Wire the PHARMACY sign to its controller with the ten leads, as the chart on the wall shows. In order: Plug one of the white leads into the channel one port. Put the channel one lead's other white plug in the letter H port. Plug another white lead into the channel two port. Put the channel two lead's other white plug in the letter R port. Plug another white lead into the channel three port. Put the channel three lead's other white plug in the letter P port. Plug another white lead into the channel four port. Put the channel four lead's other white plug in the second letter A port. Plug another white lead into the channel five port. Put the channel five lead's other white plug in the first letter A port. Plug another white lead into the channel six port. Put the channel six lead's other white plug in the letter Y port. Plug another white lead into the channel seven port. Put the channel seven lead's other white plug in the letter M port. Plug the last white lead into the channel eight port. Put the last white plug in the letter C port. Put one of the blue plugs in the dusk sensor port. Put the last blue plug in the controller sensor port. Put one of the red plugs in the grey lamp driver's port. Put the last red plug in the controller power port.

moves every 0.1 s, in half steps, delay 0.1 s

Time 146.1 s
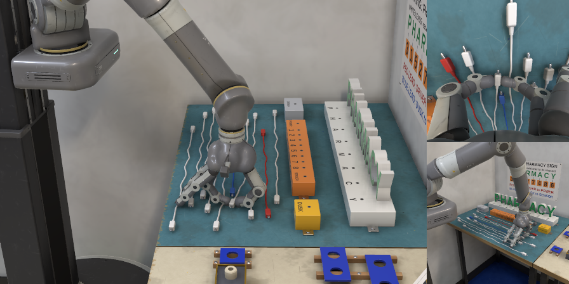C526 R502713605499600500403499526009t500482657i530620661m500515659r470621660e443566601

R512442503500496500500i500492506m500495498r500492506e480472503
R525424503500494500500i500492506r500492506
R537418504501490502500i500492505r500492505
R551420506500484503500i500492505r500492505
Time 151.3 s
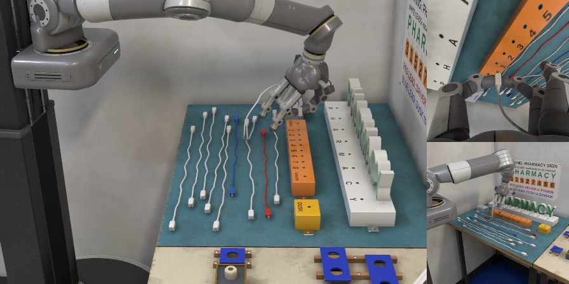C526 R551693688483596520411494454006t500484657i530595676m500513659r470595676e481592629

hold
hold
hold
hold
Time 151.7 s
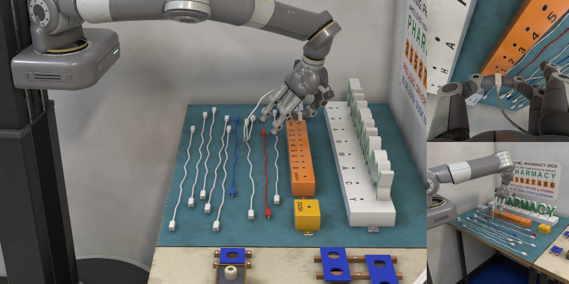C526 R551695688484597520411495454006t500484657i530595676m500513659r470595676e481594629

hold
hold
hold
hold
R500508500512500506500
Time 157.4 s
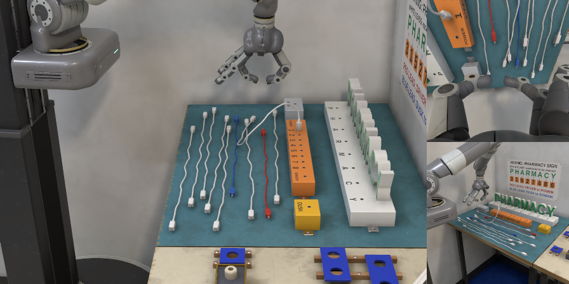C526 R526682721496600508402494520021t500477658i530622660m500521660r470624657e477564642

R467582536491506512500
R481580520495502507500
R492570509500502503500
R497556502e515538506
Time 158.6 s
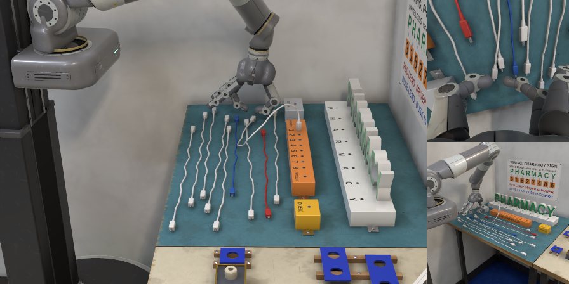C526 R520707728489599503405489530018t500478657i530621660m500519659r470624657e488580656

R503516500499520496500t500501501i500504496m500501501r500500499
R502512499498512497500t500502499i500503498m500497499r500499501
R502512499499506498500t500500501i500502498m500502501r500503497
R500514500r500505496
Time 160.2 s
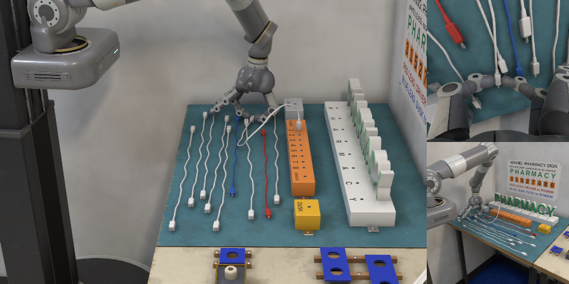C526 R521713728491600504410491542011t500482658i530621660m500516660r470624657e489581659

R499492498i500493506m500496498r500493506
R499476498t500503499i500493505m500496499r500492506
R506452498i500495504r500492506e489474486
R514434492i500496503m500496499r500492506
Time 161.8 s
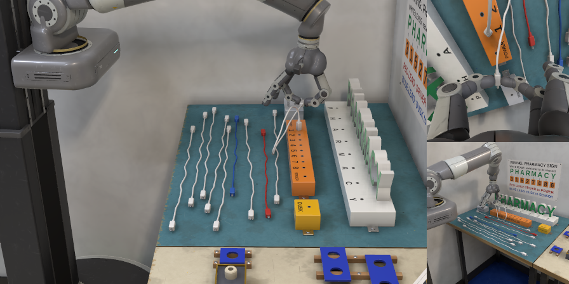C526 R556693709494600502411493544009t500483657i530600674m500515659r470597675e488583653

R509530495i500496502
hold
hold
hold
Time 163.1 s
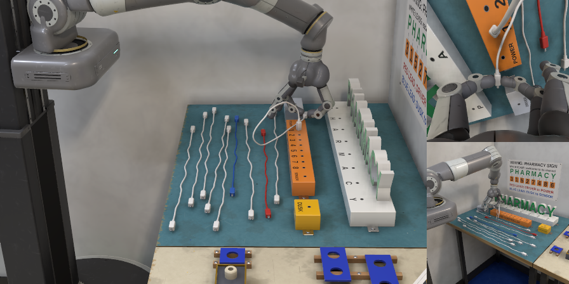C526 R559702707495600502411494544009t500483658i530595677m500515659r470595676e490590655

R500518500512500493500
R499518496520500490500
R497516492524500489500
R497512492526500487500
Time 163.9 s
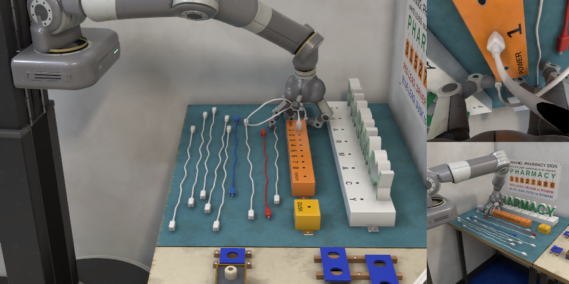C526 R559708707508596528410495543009t500483657i530595677m500515659r470595676e485594636

hold
hold
hold
hold
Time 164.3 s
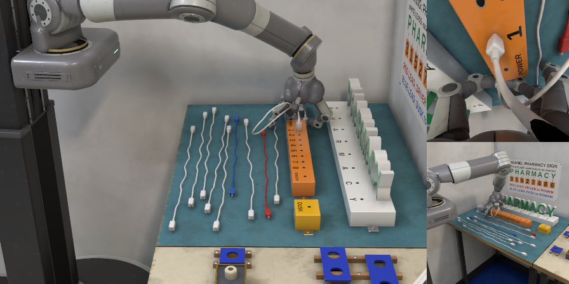C526 R559708707509595530410495543009t500483657i530595677m500515660r470595676e484595634

R503486508t500505498i500502499m500492497r500502499
R507468512t500510495i500506497m500484492r500506497
R507444512t500515491i500505497m500476485r500505497e496474501
R505430506500504503500t500516491i500501499m500475484r500501499e492464499
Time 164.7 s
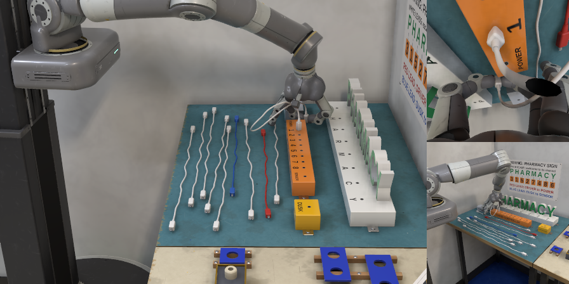C526 R560705709509595530410495543008t500484657i530597676m500514659r470597675e484593635

R509434495497522505500t500516490i500498501m500475484r500497501e493450511
R515450490493538508500i500497502
R521466491493546511500i500497501r500497502
R524480491491550512500
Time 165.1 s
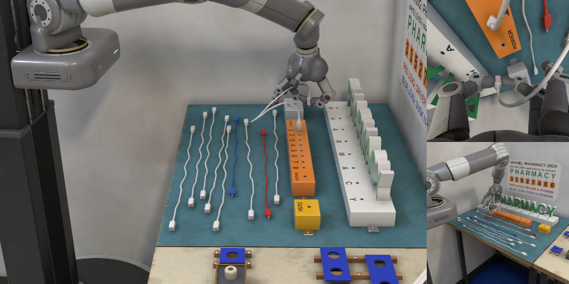C526 R562692708511596526418494557007t500484657i530597675m500514659r470597675e483583637

R526492495491550512500
R530496499491548512500
R533498500491548512500e519508554
R538502500490548510500e519528544
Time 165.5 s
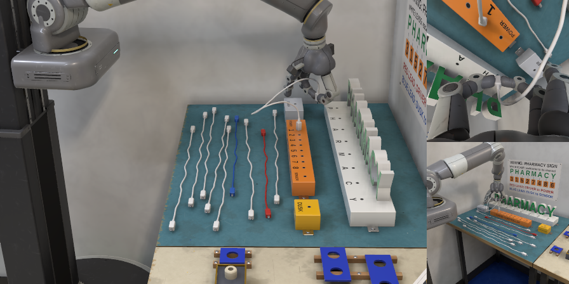C526 R568689707510598516446492584007t500484657i530595676m500514659r470595676e485578648

R554512498492544509500e528560545
R564522498493536508500e530582550
R552532498495522504500e523578538
R529532498496510501500e514556527
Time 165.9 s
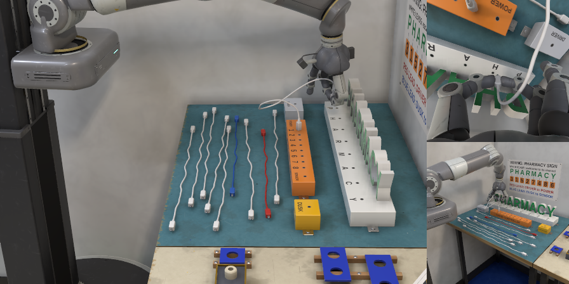C526 R577690706507599509474493596007t500484657i530595676m500514659r470595676e491590659

R513518497e504524515
hold
hold
hold
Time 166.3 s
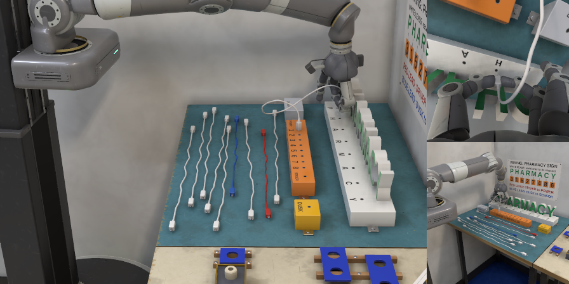C526 R583696706506600506482495598007t500484657i530595676m500514659r470595676e493598663

hold
hold
Ri500508496r500509495
Ri500516491r500516491
Ri500516491r500516491
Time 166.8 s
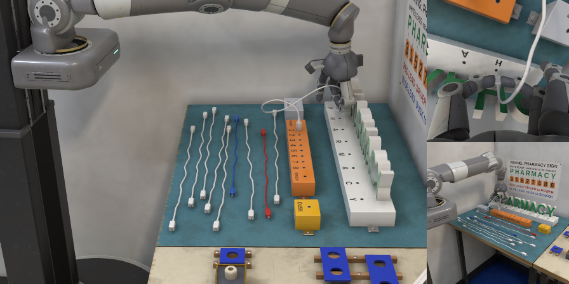C526 R583696706506600506482495598007t500484657i530595676m500514659r470595676e493597663

Ri500515490r500515490
Ri500513491r500514489
Ri500510492r500514489
Ri500507495
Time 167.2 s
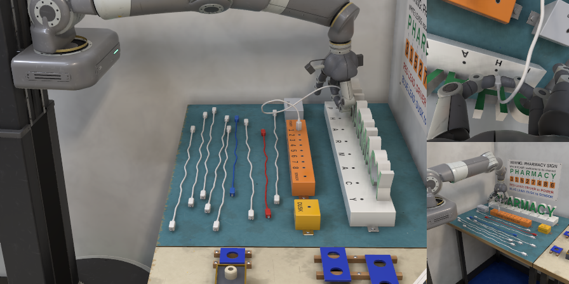C526 R583696706506600506482495598007t500484657i530616663m500514659r470617663e493597663

Ri500505496
hold
hold
R499510496503498495500
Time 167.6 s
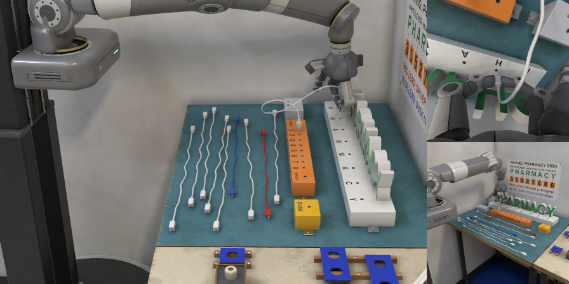C526 R583696706506600506482495598007t500484657i530624657m500514659r470626655e493597663

R498520494505496491500
R496518495504496492500
R497514500
R498514501
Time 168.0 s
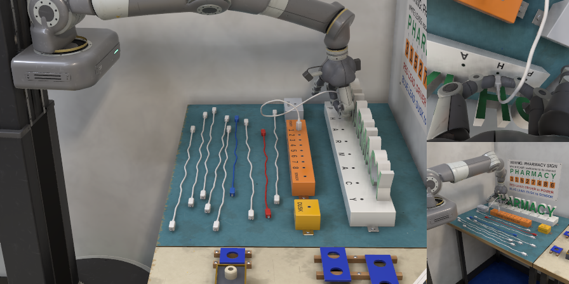C526 R583699705511599509479494598007t500484657i530624657m500514659r470626656e492597658

R499512498502500499500
R500508497
R500504500
R500504500
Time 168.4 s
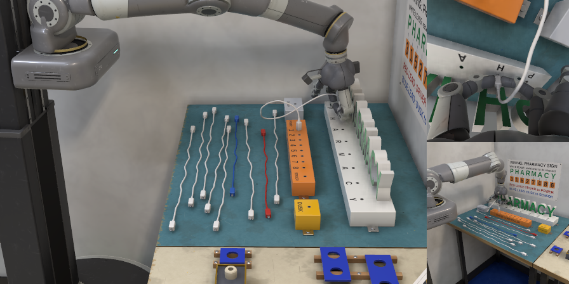C526 R583701705512599509479493598007t500484657i530625657m500514659r470626656e492597657

hold
hold
R500512500
R500520500
R500524500
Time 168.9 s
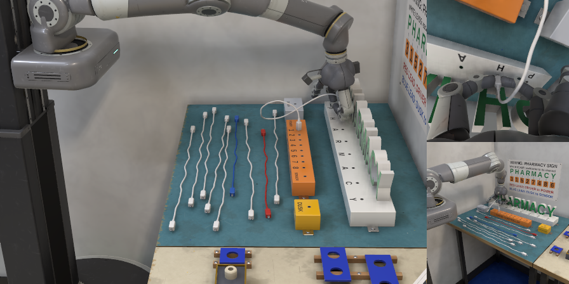C526 R583701705512599509479493598007t500484657i530625657m500514659r470626656e492598657

R500526500
R500524500
hold
R499506498
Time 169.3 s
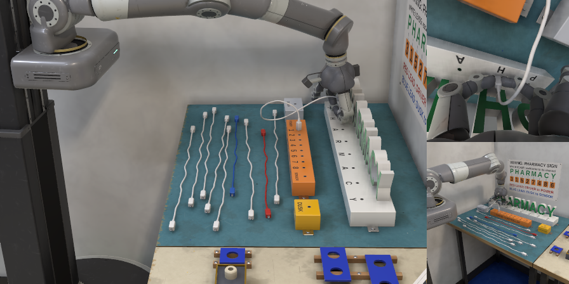C526 R583703705512599509479493598007t500484656i530625657m500514658r470626656e492599658

R499498498
R499496498
hold
hold
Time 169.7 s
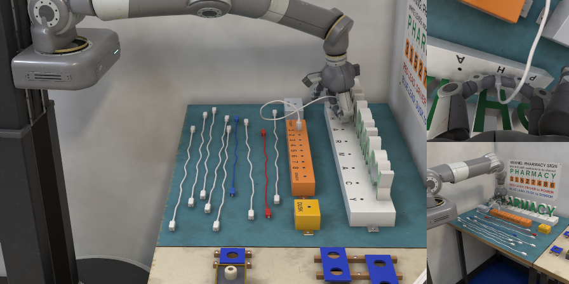C526 R583703705511599509479493598007t500484657i530625657m500514659r470626656e492599658

Rt500508495i500501499m500486493
Rt500500499i500499500m500499500
Rt500498500i500499500m500501500
Rt500497500i500500501m500502500
R500500500t500497500i500501500m500503500
Rt500495501m500504500
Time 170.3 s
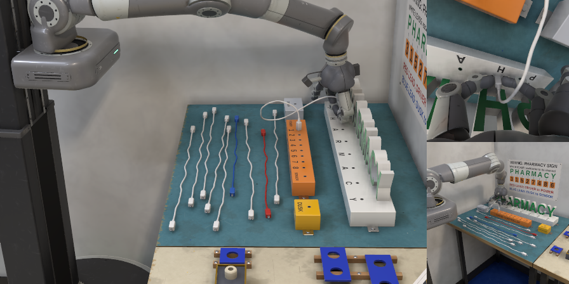C526 R583702705511599509479493598012t500482657i530625656m500517660r470626656e492598658

Rm500505500r500499501
Rm500503500
Rm500501500
Rt500499500r500499501
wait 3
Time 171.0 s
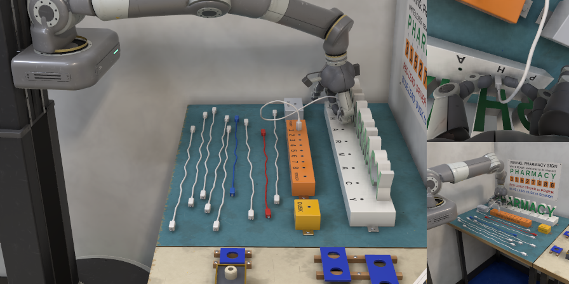C526 R583703705511599509479493598021t500477658i530625657m500521660r470625657e492598658

R506472501501500492500
R508442501499502486500
R506416495489504486500
R507406492476504489500
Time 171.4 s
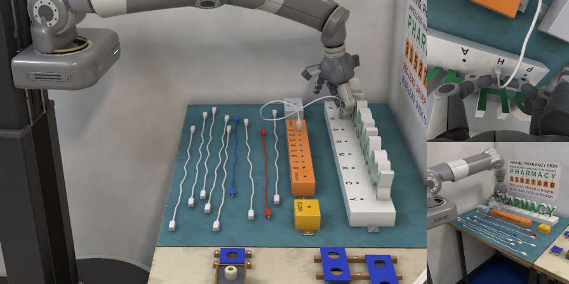C526 R584694705518598508480496598021t500477658i530625657m500521660r470625657e491592656

R511404491464506493500
R514406489455508495500
R520410490449510497500e504484602
R523416487446508499500
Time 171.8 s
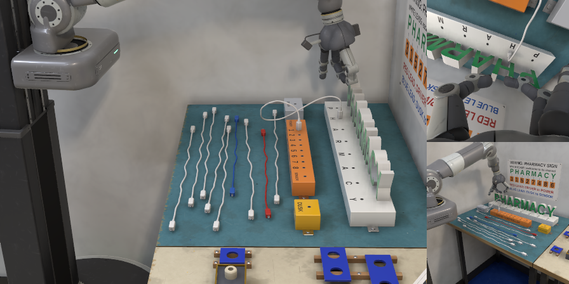C526 R587673702524595479485525596021t500477658i530625657m500521660r470625657e489577667

R517424479447502501500
R504430466453496502500
R483458447472484507500
R466490435493476513500
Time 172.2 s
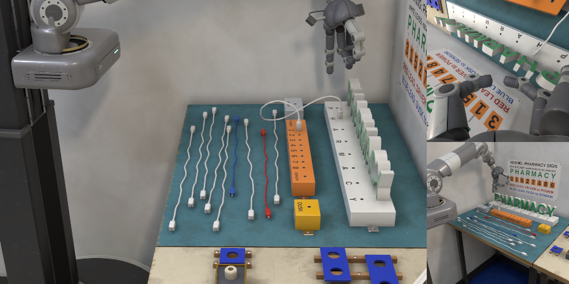C526 R590658697524583450485554583021t500477658i530625657m500521660r470625657e489577684

R455506426504470515500
R446510423509466518500e466440386
R441512419512462521500e459452377
R442514413515462522500e454464381
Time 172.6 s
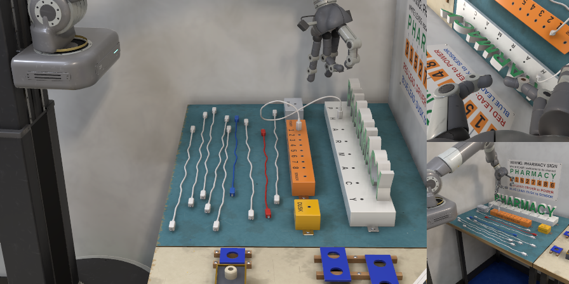C526 R580658681526586455461551576021t500477658i530625657m500521660r470625657e483563665

R441512412515462522500e450476384
R442512413513462523500e448488388
R442514413513462523500e447500394
R442516413515462522500e447510397
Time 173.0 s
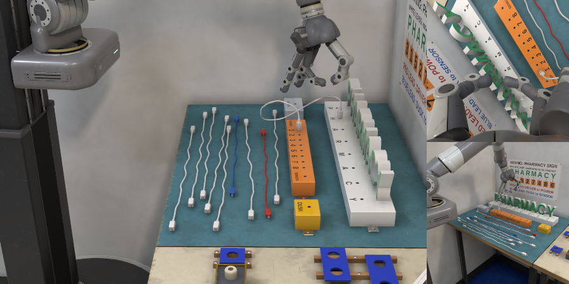C526 R565661660522594473429534562021t500477658i530625657m500521660r470625657e472557640

R442516413515462522500e446520403
R443518415515464522500e451528412
R444526417513466520500e454536419
R447536417511470517500e459540428
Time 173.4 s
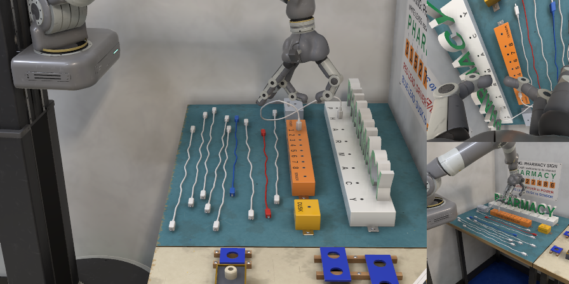C526 R552665642512598487410516541021t500477658i530625657m500521660r470625657e459560619

R448546421510474515500e464544439
R451554429508478514500e468548446
R454562432506480511500e470548452
R455564431505482509500e474550457
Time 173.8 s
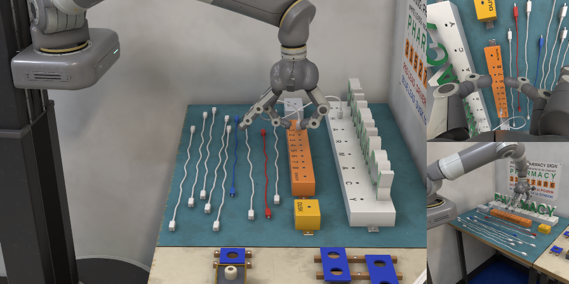C526 R542674627504600495403505524021t500477658i530625657m500521660r470625657e451570604

R456566435505484509500e475550461
R459568438505484509500e478552466
R465570449503486508500e483552472
R477572467502492506500e494550482
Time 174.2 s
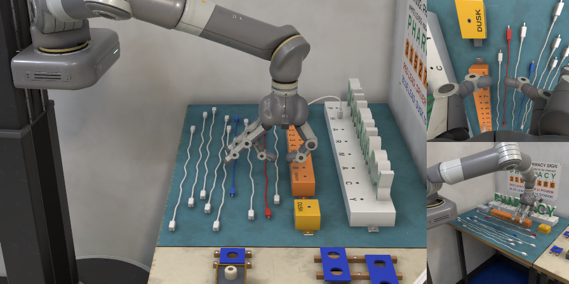C526 R532689613497600499401497511021t500477658i530625657m500521660r470625657e445581595

R489570486e505548491
R496560495
R499544498
R500520500
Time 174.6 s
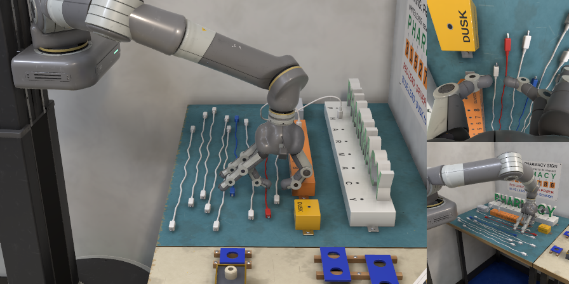C526 R528705608494600501400494507021t500477658i530625657m500521660r470625657e445592592

hold
hold
hold
R501514502500502503500
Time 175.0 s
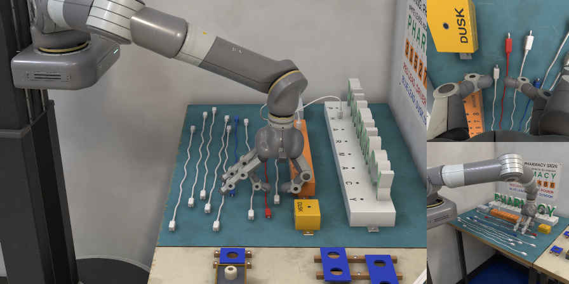C526 R528707608495600500400495507021t500477658i530625657m500521660r470625657e445593593

R500530503501504507500
R501532502
R500526500
R497514500
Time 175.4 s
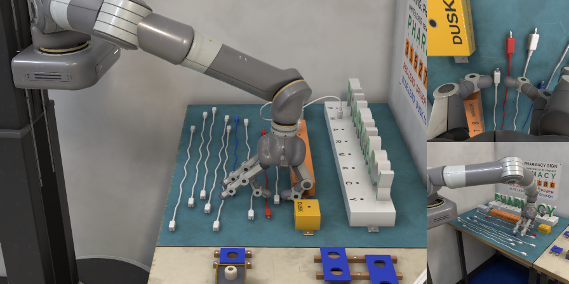C526 R529712608491600501401491509021t500477658i530625657m500521660r470625657e448596594

hold
hold
Rt500503501m500496501
Rt500504501
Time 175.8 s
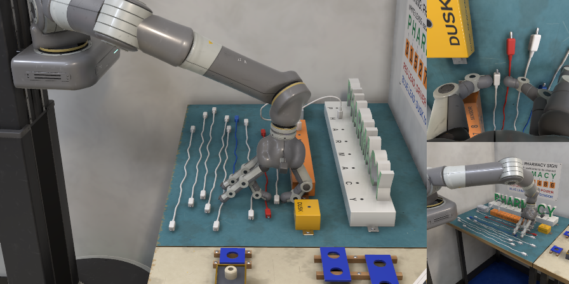C526 R528713608492600501401492509021t500477657i530625657m500521660r470625657e449597594

Rm500495500
Rt500504500m500494499
Rt500503500
Rt500503500m500495500
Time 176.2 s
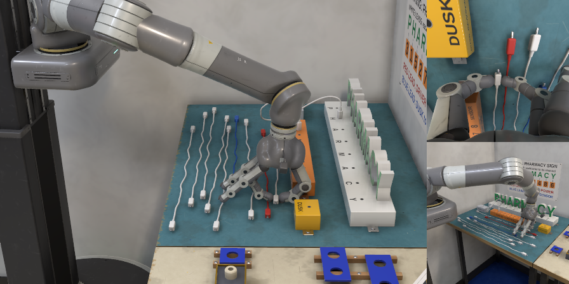C526 R528713608492600501401492509011t500482658i530625657m500516660r470625657e449597594

Rt500500499i500499501m500497499r500499501
Rt500502498i500494505m500494497r500496504
R500500500t500503498i500493506m500493496r500491508
R502488499i500492506r500491507
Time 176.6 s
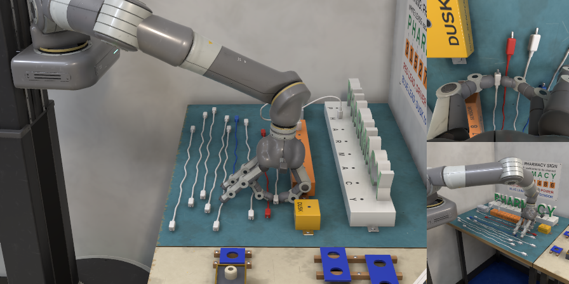C526 R528713608491600501401491509009t500482657i530621660m500514660r470622659e449597594

R503472495i500492506r500492506
R509464473i500492506r500492506
R519464447i500492505r500492505e495502497
R526466433i500492505r500492505
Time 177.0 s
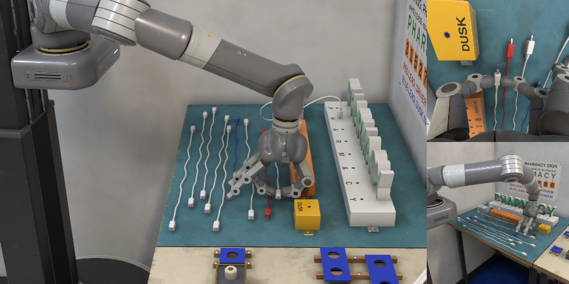C526 R530707604492600500401492509009t500482657i530612667m500514660r470612667e448594594

R528462435i500492505r500494504
R527442466500496500500i500492505r500493504
R527426505499488498500i500492505
R537434534500474497500
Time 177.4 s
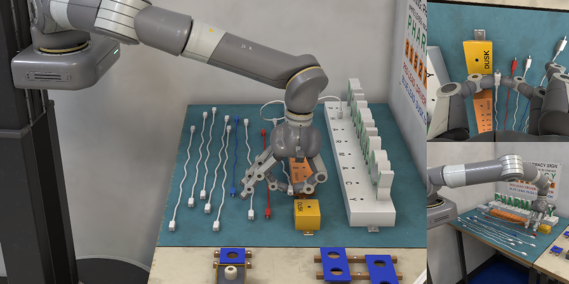C526 R536696594492600501401492506009t500482657i530602673m500514660r470603673e449594594

R548456551500462497500i500497501r500497501e530494522
R559480558500456497500e541514526
R557500559500456497500r500497501e542524528
R542530546500470497500i500497501r500496502e536532523
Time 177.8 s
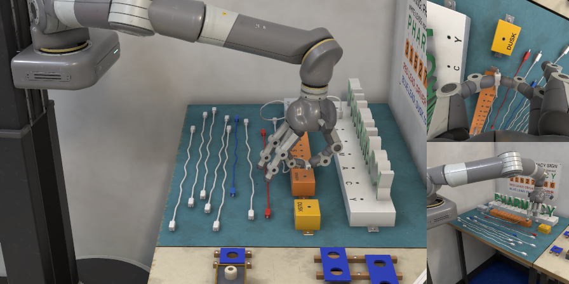C526 R545688603494600499402494481009t500482657i530597675m500514660r470599675e455591599

R525554529499486498500e525538516
R514556514e517538509
R509546508
R504526505500500497500
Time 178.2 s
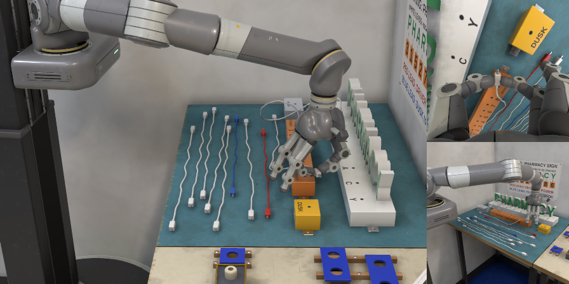C526 R552697610494600498406494467009t500482657i530595676m500514660r470595676e462599604

hold
hold
R499512498
R499524498
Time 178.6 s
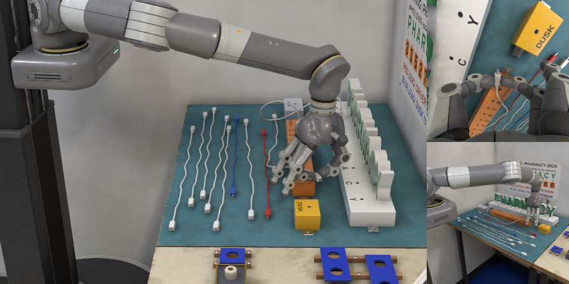C526 R553701611495600498406495467009t500482657i530595676m500514660r470595677e462601604

R500524497
R500518497497500500500
R498520501496500498500
R499520506493500498500
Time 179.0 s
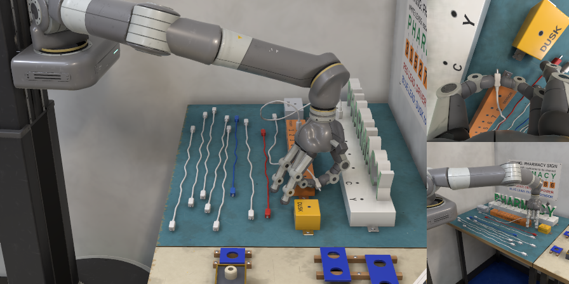C526 R553705610495600497406495467009t500482657i530595676m500514659r470595677e463604604

R498514507489500496500
R497508510489500496500
R498502507
R498500504499500498500
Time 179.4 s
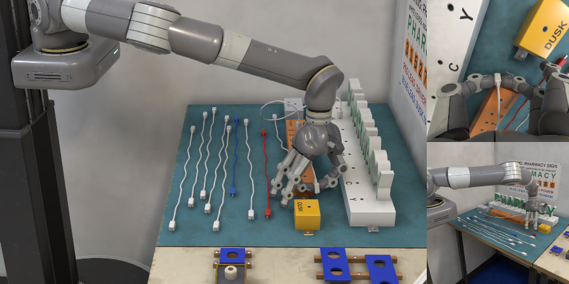C526 R552708612498600491406495467009t500482657i530595676m500514659r470595677e463603604

R500500500499500498500
hold
hold
R502486493t500505498i500502499m500492497r500502499
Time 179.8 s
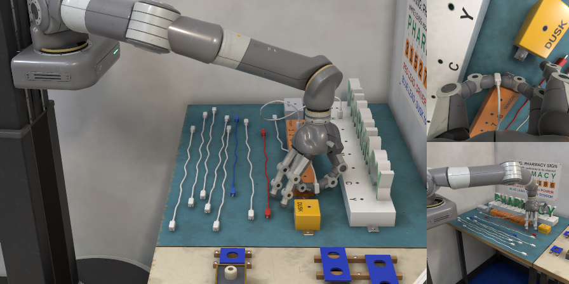C526 R552708611498600490406495467009t500482657i530595676m500514659r470595677e463603604

R504468486t500510495i500506497m500484492r500506497
R504444489t500515491m500476485r500505497
R500426500501500502500t500516491i500501499m500475484r500501499e490460497
R491424527505498503500t500516491i500497501r500498501e490460497
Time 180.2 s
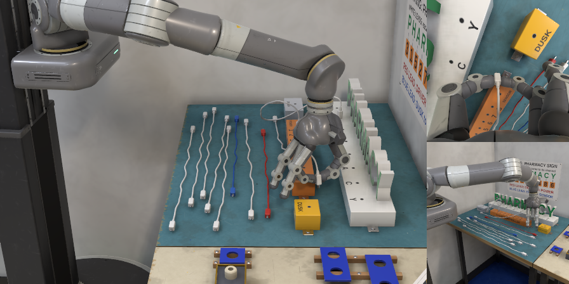C526 R553699610499600490406495467007t500483657i530600674m500513659r470599674e462598604

R484432554508496504500i500496502r500497502e490456500
R480440572509496505500r500497501e494458505
R476448580511496507500i500498501m500475484e498466507
R476462585513494507500e501476507
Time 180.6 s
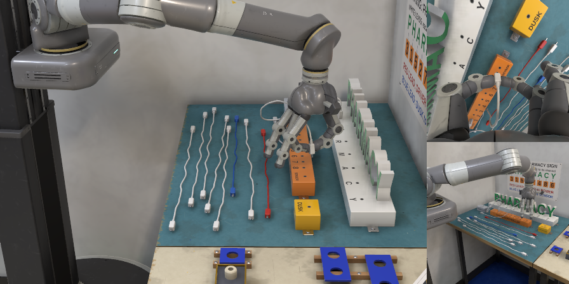C526 R549685622496600496407495464006t500483657i530596676m500513659r470596676e460589604

R475476591516494508500e505484509
R473488595516494508500e507492509
R473496598515494509500e510502510
R472500596515494509500e513506510
